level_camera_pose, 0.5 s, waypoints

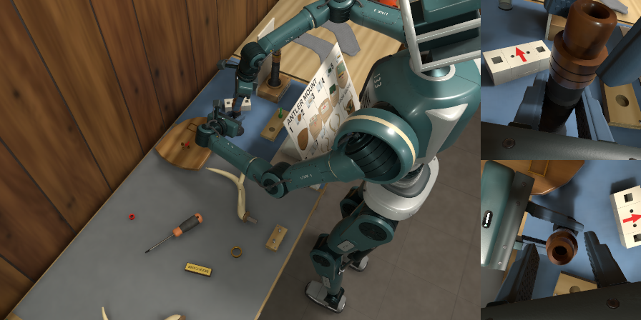R -27 1026 975, -26 96 0, -2 0 100, 48. L -24 1104 981, 49 40 77, 85 0 -53, 30. Base. Camera 1187, -1 82 58, 100 1 0
R493757494474596500498500600048 L494776495549540577585500447030 B500500500

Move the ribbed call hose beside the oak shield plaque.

R501749494462593504483489598036 L494777495549540577585499447000
